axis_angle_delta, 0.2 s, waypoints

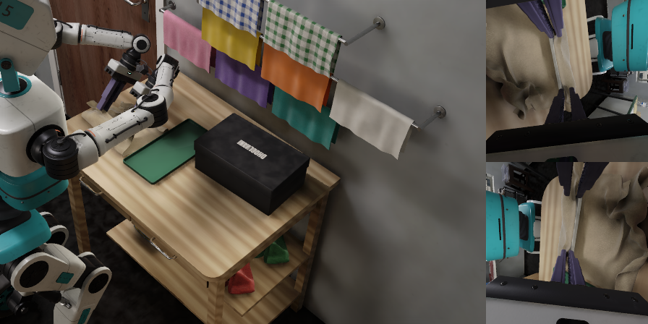R 415 -34 46, -67 5 -74, 74 -5 -67, 7. L 423 108 55, -67 4 -74, -74 4 67, 14. Base. Camera -542 -1353 1480, 55 46 -70, 69 -72 7

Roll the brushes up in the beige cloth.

right position: 0.0 0.0 0.0; rotation: -0.58 -0.81 0.02 0.1; gripper: 1.5
left position: 0.0 0.0 0.0; gripper: 2.1
base: 0.0 0.0 0.0
